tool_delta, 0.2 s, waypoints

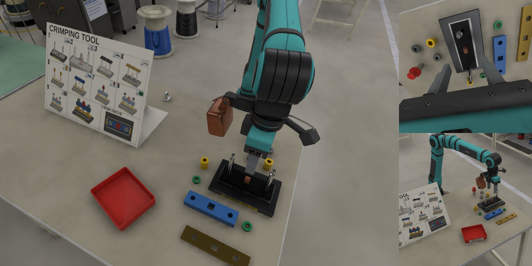R 143 427 325, 1 100 0, -43 0 -90, 60. Base. Camera 564, 2 73 69, 100 -3 0

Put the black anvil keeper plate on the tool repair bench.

R500500555500499501500 B500500500
